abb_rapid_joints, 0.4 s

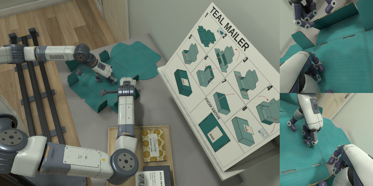R joints 55 40 -73 93 63 -40 1, 584 -95 58, 8 9 -99, 65 75 12, 25, tips 19 20 105, 16 76 108, 6 44 75, -10 40 67, -21 39 60. L joints 40 26 -55 83 56 -55 -16, 571 55 -1, 1 -1 -100, -56 83 -1, 27, tips 16 -18 106, 16 -76 107, 6 -44 74, -10 -40 66, -21 -39 60. Torso joints 748. Base. Camera 170 -659 1096, 37 41 -83, 74 -67 0
T_ROB_R: MoveAbsJ [54.9,40.5,-73.1,92.7,62.9,-40.5,0.8], vmax, fine, tool0;
T_ROB_R: g_MoveTo 25.3;
T_ROB_R: Set_thumb [19.3,19.7,105.5];
T_ROB_R: Set_index [16.3,76.3,107.6];
T_ROB_R: Set_middle [6.2,43.6,74.6];
T_ROB_R: Set_ring [-9.9,40.2,66.6];
T_ROB_R: Set_little [-21.4,39.2,59.8];
T_ROB_L: MoveAbsJ [40.3,25.8,-54.8,83.4,55.7,-54.7,-16.0], vmax, fine, tool0;
T_ROB_L: g_MoveTo 26.8;
T_ROB_L: Set_thumb [16.2,-17.9,106.4];
T_ROB_L: Set_index [16.2,-75.7,107.4];
T_ROB_L: Set_middle [6.1,-43.7,74.4];
T_ROB_L: Set_ring [-9.8,-40.2,66.4];
T_ROB_L: Set_little [-21.3,-39.0,59.6];
Set_torso [748.0];
Set_base [0.0,0.0,0.0];

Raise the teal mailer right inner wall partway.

T_ROB_R: MoveAbsJ [58.8,44.8,-70.6,96.3,69.0,-45.1,-1.4], vmax, fine, tool0;
T_ROB_R: g_MoveTo 28.5;
T_ROB_R: Set_thumb [16.0,16.7,106.8];
T_ROB_R: Set_index [15.8,77.0,107.9];
T_ROB_R: Set_middle [6.2,43.6,74.9];
T_ROB_R: Set_ring [-10.0,40.2,66.7];
T_ROB_R: Set_little [-21.2,39.2,59.9];
T_ROB_L: MoveAbsJ [39.8,25.2,-55.2,81.3,56.1,-53.6,-17.4], vmax, fine, tool0;
T_ROB_L: g_MoveTo 29.1;
T_ROB_L: Set_thumb [16.5,-16.6,106.7];
T_ROB_L: Set_index [15.2,-78.7,109.4];
T_ROB_L: Set_middle [6.1,-43.8,74.0];
T_ROB_L: Set_ring [-9.9,-40.0,66.6];
T_ROB_L: Set_little [-21.4,-39.0,59.5];
Set_torso [747.2];
Set_base [0.0,-0.1,0.0];
